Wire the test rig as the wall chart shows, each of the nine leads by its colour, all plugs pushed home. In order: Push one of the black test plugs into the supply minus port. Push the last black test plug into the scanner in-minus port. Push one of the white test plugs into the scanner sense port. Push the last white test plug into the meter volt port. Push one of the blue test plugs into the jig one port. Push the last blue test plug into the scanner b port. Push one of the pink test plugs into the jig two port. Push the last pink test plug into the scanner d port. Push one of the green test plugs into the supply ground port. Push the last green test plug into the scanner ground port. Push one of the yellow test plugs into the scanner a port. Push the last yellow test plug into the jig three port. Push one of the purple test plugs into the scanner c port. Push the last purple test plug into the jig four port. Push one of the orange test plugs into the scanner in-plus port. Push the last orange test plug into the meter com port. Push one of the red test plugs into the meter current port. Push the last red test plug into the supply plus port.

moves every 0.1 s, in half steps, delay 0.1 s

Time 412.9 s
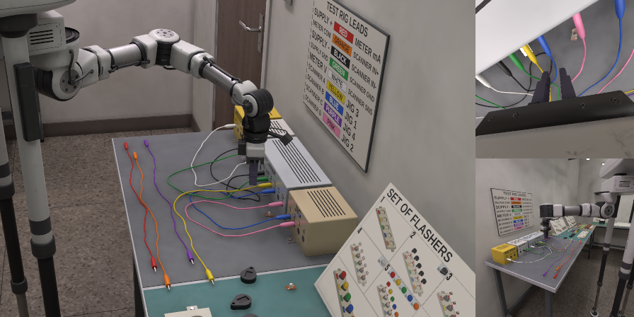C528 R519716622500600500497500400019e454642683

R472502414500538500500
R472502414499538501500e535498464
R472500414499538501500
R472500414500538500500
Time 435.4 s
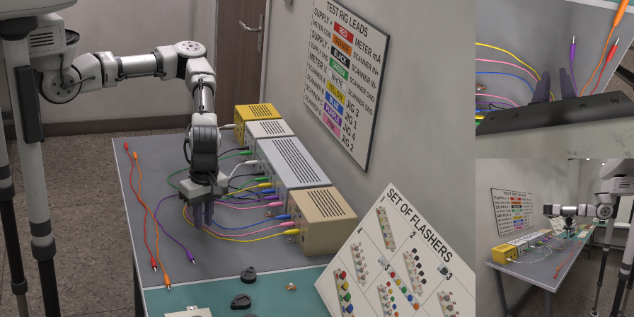C528 R488717569500600500417500445019e474643658

R468500461500526500500
R477500474499518501500
R489500488
R497500495500502500500
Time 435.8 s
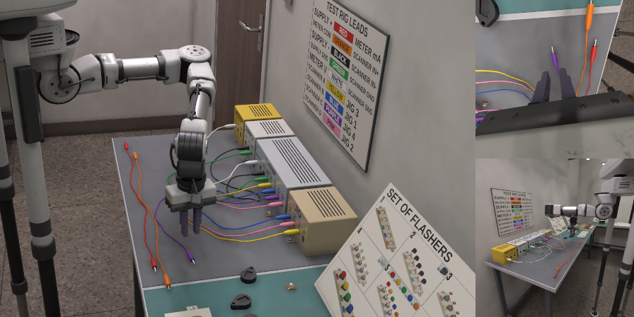C528 R481717561500600500408500460019e477643651

hold
hold
R501516501
R503534500e501510496
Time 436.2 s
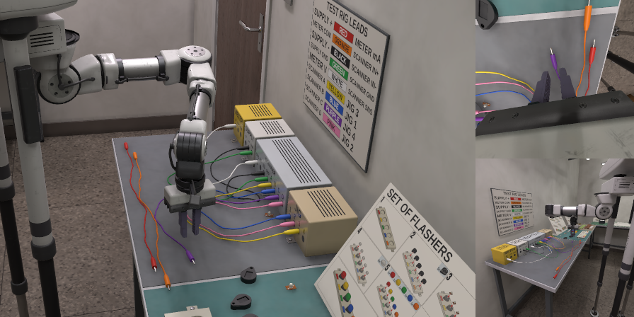C528 R481717561500600500408500460019e477643650

R504550498500502500500
R503556497
R501558499
R500550500
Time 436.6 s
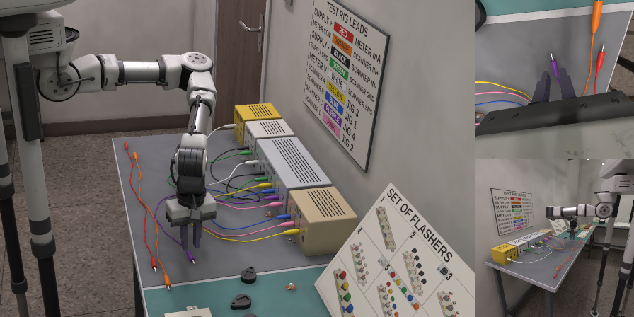C528 R482728561500600500408500461019e478648648

R500538500
R500524500
R500512500
R500504500499500501500
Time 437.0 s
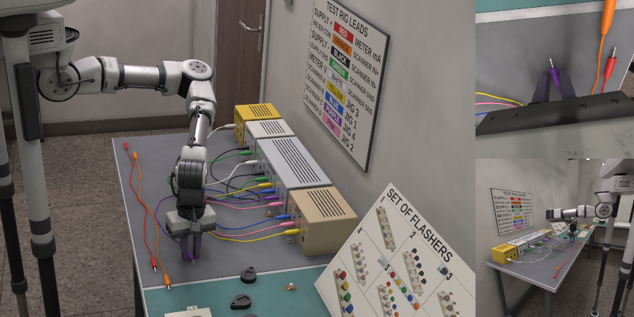C528 R482735561500600500408500461019e477653648

hold
hold
R500504500500500500481
hold
hold
